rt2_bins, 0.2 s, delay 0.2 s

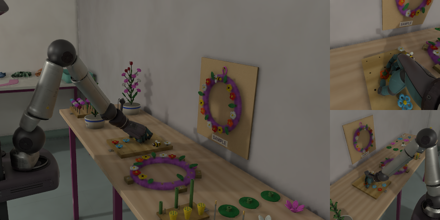R 567 53 19, 41 40 -82, 71 -71 1, 24, tips 17 19 107, 16 74 108, 6 43 72, -10 40 65, -21 39 60. Base. Camera -92 -1206 557, 51 82 -26, 85 -52 3

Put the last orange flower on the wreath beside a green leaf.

0 128 128 128 128 128 128 211 128 128 128 128 125 128 128 128 128 128 128 128 128 128 128 128 128 128
